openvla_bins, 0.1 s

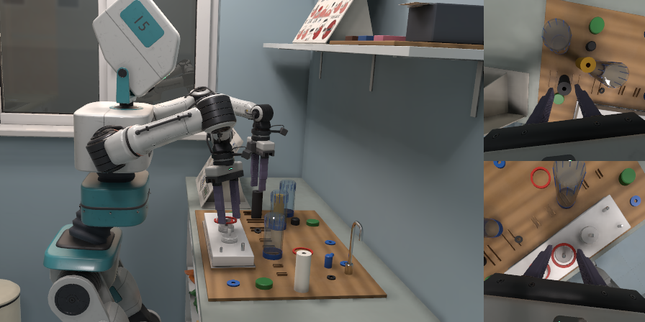R -39 174 1626, 10 99 11, -60 15 -78, 60. L 58 86 1878, -5 98 22, 42 22 -88, 52. Base. Camera 619, 5 -98 -22

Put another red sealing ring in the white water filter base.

128 128 128 128 128 128 107 128 128 128 128 128 128 103 128 128 128
